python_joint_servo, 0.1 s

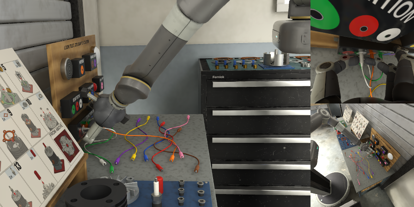R joints -60 84 -46 95 41 -7 100, 736 129 57, 70 -31 -64, -1 -90 43, 12, tips 0 -20 156, 30 95 176, 0 16 159, -30 95 176. Torso joints 903. Base. Camera 275 1131 411, 22 -94 -24, -97 -22 -3
arm.servo_j([-1.055, 1.458, -0.804, 1.653, 0.715, -0.124, 1.748])
arm.gripper.move(0.012)
arm.move_thumb(0.000, -0.020, 0.156)
arm.move_index(0.030, 0.095, 0.176)
arm.move_middle(0.000, 0.016, 0.159)
arm.move_ring(-0.030, 0.095, 0.176)
torso.move(0.903)
base.move(0.000, 0.000, 0.000)

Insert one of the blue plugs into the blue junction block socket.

arm.servo_j([-1.057, 1.450, -0.802, 1.663, 0.714, -0.128, 1.748])
arm.gripper.move(0.014)
arm.move_thumb(0.000, -0.020, 0.157)
arm.move_index(0.030, 0.112, 0.167)
arm.move_middle(0.000, 0.018, 0.160)
arm.move_ring(-0.030, 0.114, 0.165)
